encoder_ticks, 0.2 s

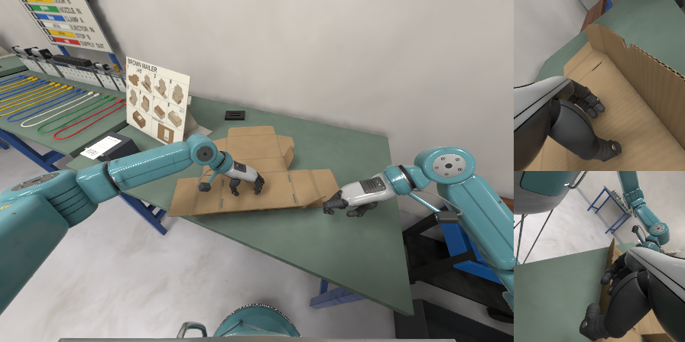R joints 25 49 -10 121 96 -87 -49, 378 -210 894, 0 17 -98, 0 98 17, 22, tips 17 21 106, 17 72 108, 6 43 74. L joints 74 30 -79 91 83 -54 -27, 501 36 818, 0 0 -100, -16 99 0, 51, tips 15 -14 125, 21 -80 125, 4 -80 125. Torso joints 250. Base. Head 0 49. Camera 169 0 1302, 66 0 -75, 0 -100 0
2336,2600,1936,3421,3138,1057,1485,22,17,21,106,17,72,108,6,43,74,2893,2388,1151,3081,2996,1434,1742,51,15,-14,125,21,-80,125,4,-80,125,250,0,0,2048,2049,2602

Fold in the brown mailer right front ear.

2337,2600,1936,3419,3139,1056,1484,22,16,22,106,16,72,108,6,44,75,2878,2388,1150,3074,3010,1440,1710,37,17,-18,124,21,-80,125,5,-80,125,249,3,-13,2064,2049,2602
